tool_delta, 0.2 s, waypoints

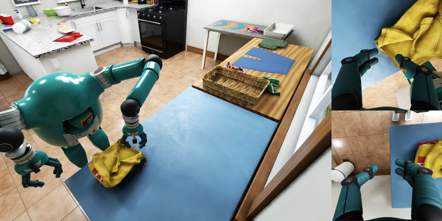R -465 594 296, 0 100 0, 66 0 75, 37, tips 0 -28 145, 12 27 146, -12 27 146. L -169 647 483, -8 100 0, -97 -8 -21, 38, tips 0 28 145, 12 -26 147, -12 -27 146. Base. Camera 1574, -2 66 75, 100 3 0

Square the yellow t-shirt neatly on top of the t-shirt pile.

R500500500t500500500i500500500m500500500 L509496503497499515499t500500500i500500500m500499500 B500500500
